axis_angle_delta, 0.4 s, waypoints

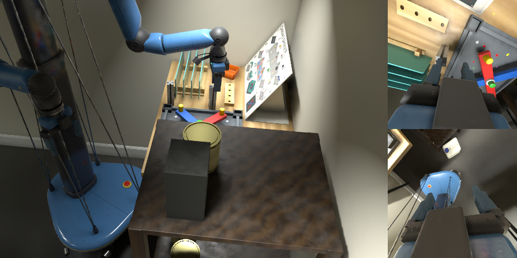R 233 -215 189, 14 0 -99, 0 -100 0, 94. L 451 395 150, 2 1 -100, 62 -78 0, 48. Base. Camera 1025 -688 1043, -39 62 -69, 84 55 2

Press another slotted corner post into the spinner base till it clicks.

right position: 0.0 0.0 0.0
left position: -1.8 1.8 -0.9; rotation: -0.14 0.90 0.41 0.6
base: 0.0 0.0 0.0
